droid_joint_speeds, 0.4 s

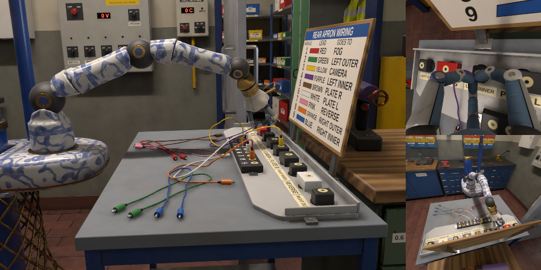R joints -5 61 -11 47 38 48 101, 807 92 927, 47 33 -82, -34 -79 -51, 2, tips 0 -5 132, 11 5 132, -8 4 131. Torso joints 494. Base. Camera 519 -1267 1203, 3 97 -22, 100 -4 -3

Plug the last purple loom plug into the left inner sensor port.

[0.02, 0.08, 0.00, -0.10, 0.00, 0.03, 0.01, 1.00, 0.000, 0.002, -0.001, -0.001, 0.000, -0.001, 0.003, -0.002, -0.002, -0.001, 0.000, 0.000, 0.003]
